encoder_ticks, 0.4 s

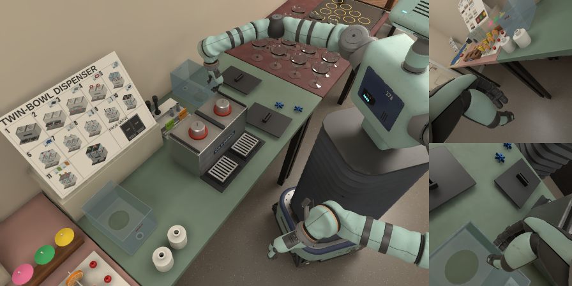R joints 66 66 -61 62 128 -105 -87, 542 -448 907, 29 -37 -88, -55 69 -47, 16, tips 13 25 104, 18 53 105, 4 54 105. L joints 63 78 -67 107 69 -65 81, 542 319 923, 0 1 -100, -100 -9 0, 15, tips 13 -25 105, 18 -53 105, 4 -53 105. Torso joints 255. Base. Camera 806 558 1807, -17 -60 -78, -97 26 1
2803,2799,1351,2755,3509,852,1061,16,13,25,104,18,53,105,4,54,105,2767,2930,1286,3267,2835,1308,2971,15,13,-25,105,18,-53,105,4,-53,105,255,0,0,2048

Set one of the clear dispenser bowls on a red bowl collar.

2801,2801,1351,2757,3509,854,1060,0,13,32,104,18,44,105,4,46,105,2767,2930,1286,3267,2834,1308,2971,15,13,-25,105,18,-53,105,4,-53,105,255,0,0,2048
